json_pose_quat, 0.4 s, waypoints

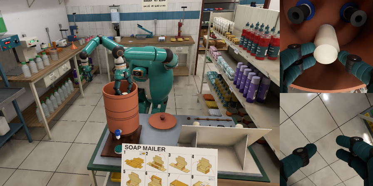R 307 -474 980, 0 0 -100, 2 100 0, 28, tips 0 -23 145, 12 22 146, -12 22 147. L 570 227 1165, 3 11 -99, -97 26 0, 32, tips 0 25 145, 12 -24 146, -12 -23 146. Base. Camera 1266 884 1666, -70 -54 -47, -60 80 -4
{"right": {"position": [0.307, -0.474, 0.980], "rotation": [0.002, -0.009, -1.000, 0.002], "gripper": 0.028, "thumb": [0.000, -0.023, 0.145], "index": [0.012, 0.022, 0.146], "middle": [-0.012, 0.022, 0.147]}, "left": {"position": [0.570, 0.227, 1.165], "rotation": [0.044, -0.609, 0.791, 0.034], "gripper": 0.032, "thumb": [0.000, 0.025, 0.145], "index": [0.012, -0.024, 0.146], "middle": [-0.012, -0.023, 0.146]}, "base": [0.000, 0.000, 0.000]}

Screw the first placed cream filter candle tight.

{"left": {"position": [0.570, 0.226, 1.168], "rotation": [0.052, -0.872, 0.487, 0.015], "gripper": 0.037, "thumb": [0.000, 0.028, 0.145], "index": [0.012, -0.026, 0.146], "middle": [-0.012, -0.026, 0.146]}}
